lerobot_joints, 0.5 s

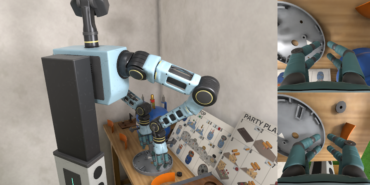R joints 37 72 -112 127 -160 54 34, 162 -264 759, 0 0 -100, -64 -77 0, 16, tips 18 -16 131, 19 16 131, -19 16 131, -19 -16 131. L joints 59 -10 -117 72 65 -63 -35, 295 -103 757, 0 0 -100, 64 77 0, 16, tips 19 16 131, 19 -16 131, -19 -16 131, -19 17 131. Torso joints 787. Base. Camera -722 -736 1466, 80 52 -31, 53 -85 -5
{"right_j1.pos": 36.9, "right_j2.pos": 72.2, "right_j3.pos": -111.5, "right_j4.pos": 127.0, "right_j5.pos": -160.2, "right_j6.pos": 53.7, "right_j7.pos": 34.2, "right_grip.pos": 14, "right_thumb_x.pos": 18.3, "right_thumb_y.pos": -15.8, "right_thumb_z.pos": 130.8, "right_index_x.pos": 18.6, "right_index_y.pos": 16.2, "right_index_z.pos": 131.1, "right_middle_x.pos": -18.6, "right_middle_y.pos": 16.4, "right_middle_z.pos": 130.9, "right_ring_x.pos": -18.6, "right_ring_y.pos": -16.2, "right_ring_z.pos": 131.0, "left_j1.pos": 59.1, "left_j2.pos": -9.7, "left_j3.pos": -117.0, "left_j4.pos": 71.5, "left_j5.pos": 64.7, "left_j6.pos": -62.6, "left_j7.pos": -34.9, "left_grip.pos": 15, "left_thumb_x.pos": 18.6, "left_thumb_y.pos": 16.1, "left_thumb_z.pos": 131.1, "left_index_x.pos": 18.6, "left_index_y.pos": -16.4, "left_index_z.pos": 130.7, "left_middle_x.pos": -18.6, "left_middle_y.pos": -16.4, "left_middle_z.pos": 130.8, "left_ring_x.pos": -18.6, "left_ring_y.pos": 16.6, "left_ring_z.pos": 130.7, "t1.pos": 787.1, "forward.pos": 0.0, "left.pos": 0.0, "turn_left.pos": 0.0}

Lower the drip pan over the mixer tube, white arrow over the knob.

{"right_j1.pos": 34.3, "right_j2.pos": 66.7, "right_j3.pos": -111.4, "right_j4.pos": 118.5, "right_j5.pos": -161.5, "right_j6.pos": 49.9, "right_j7.pos": 35.4, "right_grip.pos": 14, "right_thumb_x.pos": 18.3, "right_thumb_y.pos": -16.6, "right_thumb_z.pos": 130.8, "right_index_x.pos": 18.6, "right_index_y.pos": 16.6, "right_index_z.pos": 131.1, "right_middle_x.pos": -18.6, "right_middle_y.pos": 17.0, "right_middle_z.pos": 131.0, "right_ring_x.pos": -18.6, "right_ring_y.pos": -16.7, "right_ring_z.pos": 131.1, "left_j1.pos": 54.5, "left_j2.pos": -12.8, "left_j3.pos": -119.9, "left_j4.pos": 61.9, "left_j5.pos": 64.9, "left_j6.pos": -58.1, "left_j7.pos": -38.0, "left_grip.pos": 15, "left_thumb_x.pos": 18.6, "left_thumb_y.pos": 17.0, "left_thumb_z.pos": 131.2, "left_index_x.pos": 18.6, "left_index_y.pos": -16.3, "left_index_z.pos": 130.7, "left_middle_x.pos": -18.6, "left_middle_y.pos": -16.9, "left_middle_z.pos": 130.9, "left_ring_x.pos": -18.6, "left_ring_y.pos": 16.5, "left_ring_z.pos": 130.7, "t1.pos": 787.2, "forward.pos": 0.0, "left.pos": 0.0, "turn_left.pos": 0.0}
